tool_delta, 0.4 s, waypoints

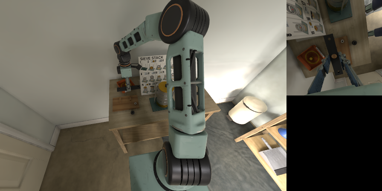R -104 541 538, 0 100 1, 18 1 -98, 33. Base. Head -10 50. Camera 692, 0 77 64, 100 0 0

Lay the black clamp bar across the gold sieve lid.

R613537407499500500490 B500500500
